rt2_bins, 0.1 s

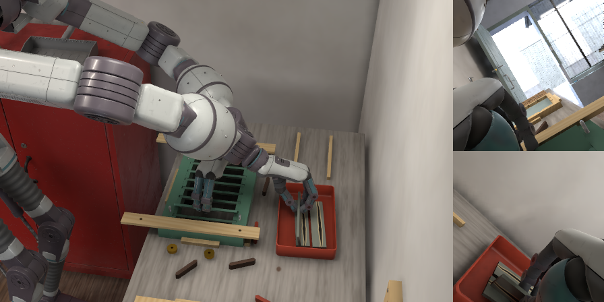R 887 17 47, 28 -12 -95, 95 15 26, 1, tips 21 48 152, 33 69 154, 9 69 154. L 647 -74 62, -4 -59 -81, -4 81 -59, 30, tips 19 -2 154, 30 -53 143, 7 -52 138. Base. Camera 986 -1156 1167, -19 76 -63, 97 24 -1

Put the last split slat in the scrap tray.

0 128 128 128 128 128 128 255 127 122 130 129 131 130 128 131 130 128 128 128 128 128 128 223 128 128 128 128 128 128 128 128 128 128 128 128
